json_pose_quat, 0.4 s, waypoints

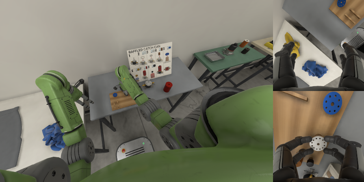R 552 -61 26, 1 0 -100, 95 32 1, 27, tips 18 -23 130, 18 21 130, -18 20 130, -18 -21 130. L 484 236 196, 26 2 -97, -76 -61 -22, 126, tips 18 74 147, 18 -74 147, -18 -74 147, -18 74 147. Base. Head -17 57. Camera 100 -20 736, 51 -16 -84, -30 -95 0
{"right": {"position": [0.552, -0.061, 0.026], "rotation": [0.002, 0.582, 0.813, 0.003], "gripper": 0.027, "thumb": [0.018, -0.023, 0.130], "index": [0.018, 0.021, 0.130], "middle": [-0.018, 0.020, 0.130], "ring": [-0.018, -0.021, 0.130]}, "left": {"position": [0.484, 0.236, 0.196], "rotation": [0.068, -0.891, 0.435, -0.110], "gripper": 0.126, "thumb": [0.018, 0.074, 0.147], "index": [0.018, -0.074, 0.147], "middle": [-0.018, -0.074, 0.147], "ring": [-0.018, 0.074, 0.147]}, "base": [0.000, 0.000, 0.000], "head": [-0.305, 1.003]}

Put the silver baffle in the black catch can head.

{"right": {"position": [0.555, -0.106, 0.074], "rotation": [0.078, 0.577, 0.808, 0.083], "gripper": 0.012, "thumb": [0.018, -0.021, 0.129], "index": [0.018, 0.018, 0.129], "middle": [-0.018, 0.018, 0.128], "ring": [-0.018, -0.016, 0.128]}, "left": {"position": [0.483, 0.236, 0.196]}}
